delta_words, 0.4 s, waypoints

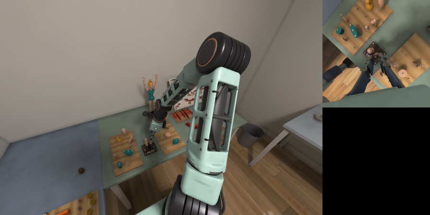R -65 644 472, -27 96 4, 12 0 99, 19. Base. Camera 767, 0 64 77, 100 0 0

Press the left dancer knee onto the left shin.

R down 2 near 1 ccw 3 close 18 B500500500
